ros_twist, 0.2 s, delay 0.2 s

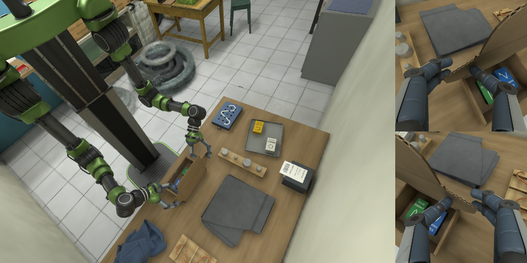R 635 -76 964, 58 47 -67, 63 -78 0, 31, tips 0 -24 145, 12 24 146, -12 25 146. L 599 164 965, 69 -27 -67, -36 -93 0, 29, tips 0 23 145, 12 -23 146, -12 -24 146. Base. Camera 988 -93 1873, -47 32 -82, 73 66 -16

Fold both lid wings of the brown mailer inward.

right_twist: {linear: {x: -0.023, y: 0.006, z: 0.001}, angular: {x: -0.03, y: 0.07, z: -0.69}}
right_gripper: {position: 0.028}
right_thumb: {thumb_x: 0.000, thumb_y: -0.023, thumb_z: 0.000}
right_index: {index_x: 0.000, index_y: -0.012, index_z: 0.000}
right_middle: {middle_x: 0.000, middle_y: 0.000, middle_z: 0.000}
left_twist: {linear: {x: -0.019, y: -0.012, z: -0.001}, angular: {x: 0.02, y: 0.06, z: 0.70}}
left_gripper: {position: 0.028}
left_thumb: {thumb_x: 0.000, thumb_y: 0.000, thumb_z: 0.000}
left_index: {index_x: 0.000, index_y: 0.014, index_z: 0.000}
left_middle: {middle_x: 0.000, middle_y: 0.000, middle_z: 0.000}
cmd_vel: {linear: {x: 0.000, y: 0.000}, angular: {z: 0.00}}
